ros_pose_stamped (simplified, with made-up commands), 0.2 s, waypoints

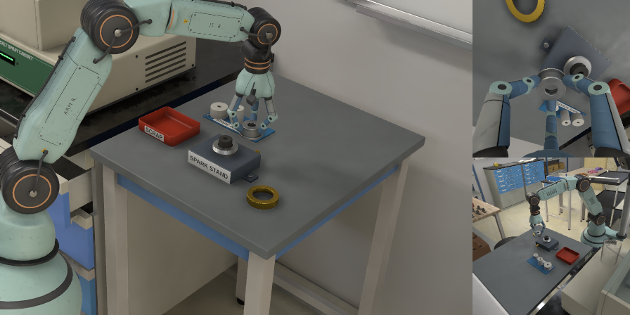R 460 -216 119, 0 1 -100, -4 100 1, 41, tips 0 -28 146, 25 15 146, -24 14 146. Base. Camera -867 -1190 1058, 67 51 -53, 64 -77 6
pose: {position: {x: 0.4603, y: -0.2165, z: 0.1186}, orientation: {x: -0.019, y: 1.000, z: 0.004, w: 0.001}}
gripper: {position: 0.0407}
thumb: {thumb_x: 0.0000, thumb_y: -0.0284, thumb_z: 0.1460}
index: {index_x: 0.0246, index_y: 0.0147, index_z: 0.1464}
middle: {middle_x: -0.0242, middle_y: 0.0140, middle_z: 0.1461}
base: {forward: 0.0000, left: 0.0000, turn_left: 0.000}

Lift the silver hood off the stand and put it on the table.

pose: {position: {x: 0.4911, y: -0.2530, z: 0.1046}, orientation: {x: 0.016, y: 1.000, z: 0.004, w: 0.001}}
gripper: {position: 0.0257}
thumb: {thumb_x: 0.0000, thumb_y: -0.0158, thumb_z: 0.1423}
index: {index_x: 0.0087, index_y: 0.0046, index_z: 0.1396}
middle: {middle_x: -0.0088, middle_y: 0.0051, middle_z: 0.1394}
base: {forward: -0.0002, left: 0.0001, turn_left: 0.000}
